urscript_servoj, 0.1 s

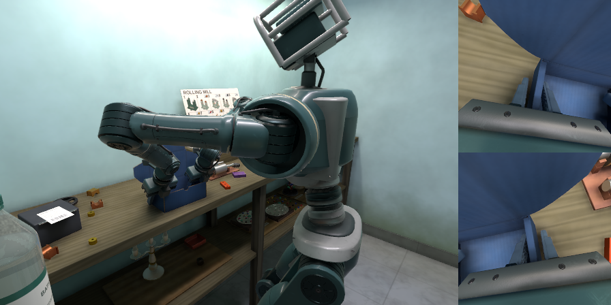R joints 92 17 -118 106 -129 78 -60, 479 -76 22, 53 -18 -83, -32 -95 1, 26. L joints 97 30 -126 104 47 -44 82, 532 96 23, 54 -18 -82, -32 -95 0, 26. Torso joints 408. Base. Camera -116 735 449, 45 -85 -27, -89 -46 0
servoj([1.6022, 0.2976, -2.0665, 1.8529, -2.2541, 1.3567, -1.0501]) # right
rq_move(195) # right
servoj([1.6934, 0.5165, -2.1922, 1.8104, 0.8206, -0.7619, 1.4227]) # left
rq_move(195) # left
set_torso([0.408])
set_base([0.000, 0.000, 0.0000])

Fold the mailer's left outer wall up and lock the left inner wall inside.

servoj([1.6021, 0.2886, -2.0744, 1.8625, -2.2737, 1.3715, -1.0287]) # right
servoj([1.6833, 0.5240, -2.1870, 1.8199, 0.7860, -0.7684, 1.4459]) # left
set_torso([0.407])
set_base([0.000, 0.000, 0.0001])
